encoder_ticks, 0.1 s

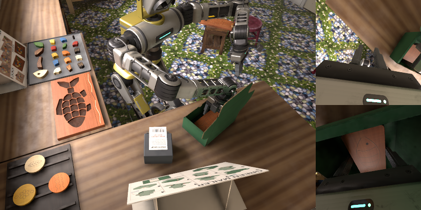R joints 90 7 -108 75 93 -80 -17, 468 -20 20, -1 -14 -99, 100 -9 0, 89. L joints 94 56 -87 120 -99 90 -107, 429 220 152, 25 4 -97, 17 -99 0, 30. Torso joints 283. Base. Camera 703 -662 867, -44 46 -77, 72 70 0
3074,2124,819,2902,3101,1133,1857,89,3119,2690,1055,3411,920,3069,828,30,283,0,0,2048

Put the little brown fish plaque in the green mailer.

3074,2124,819,2902,3101,1133,1857,104,3119,2690,1055,3411,920,3069,828,30,283,0,0,2048
